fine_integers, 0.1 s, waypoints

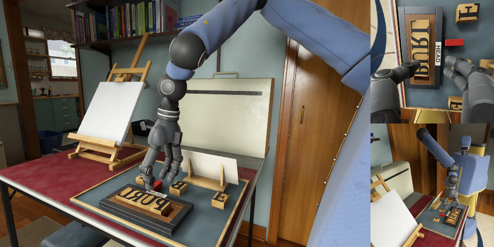R 518 245 91, 11 11 -99, 34 -94 -6, 54, tips 0 -39 177, 15 38 178, -15 38 178. Base. Camera 56 525 361, 76 -62 -20, -63 -77 0
51779,24458,9126,-30028,-5201,-2019,5404,0,-3860,17665,1517,3792,17818,-1517,3797,17827,0,0,0

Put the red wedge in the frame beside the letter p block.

54805,22772,9045,-30081,-5629,-1854,5463,0,-3858,17670,1517,3762,17818,-1517,3852,17829,-20,21,1
